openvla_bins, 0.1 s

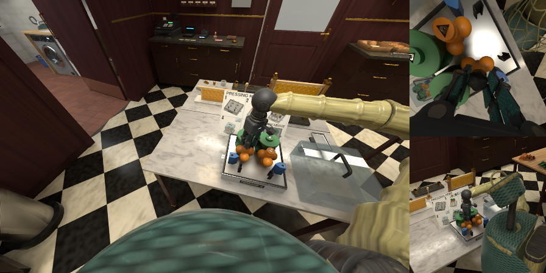R 216 27 668, 0 68 73, -91 31 -29, 35. Base. Camera 699, 0 -68 -73

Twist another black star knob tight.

128 128 128 128 155 157 59 128 128 128
